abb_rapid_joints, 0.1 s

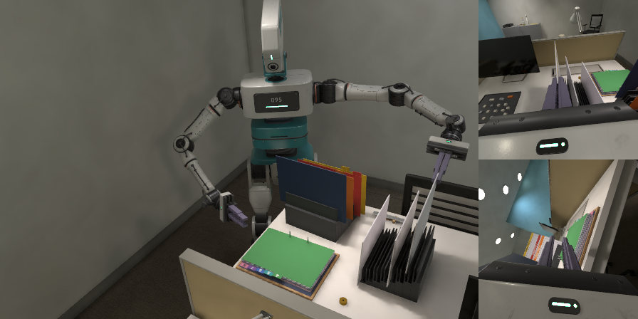R joints 36 48 -83 83 63 40 72, 563 -146 849, 78 62 7, 17 -11 -98, 20. L joints 100 70 -109 47 -15 54 -76, 645 550 1087, 81 -45 -38, -47 -88 5, 3. Torso joints 370. Base. Camera 1846 84 1891, -86 -15 -50, -11 99 -11
T_ROB_R: MoveAbsJ [36.3,48.5,-83.1,83.4,63.4,40.0,72.0], vmax, fine, tool0;
T_ROB_R: g_MoveTo 20.4;
T_ROB_L: MoveAbsJ [99.7,70.3,-109.1,47.1,-14.7,54.2,-76.4], vmax, fine, tool0;
T_ROB_L: g_MoveTo 2.9;
Set_torso [369.5];
Set_base [0.0,0.0,0.0];

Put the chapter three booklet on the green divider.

T_ROB_R: MoveAbsJ [38.2,52.2,-83.8,84.3,56.8,45.5,73.4], vmax, fine, tool0;
T_ROB_L: MoveAbsJ [101.1,73.9,-105.1,50.0,-13.1,54.0,-77.3], vmax, fine, tool0;
T_ROB_L: g_MoveTo 0.5;
Set_base [0.1,-0.1,0.0];
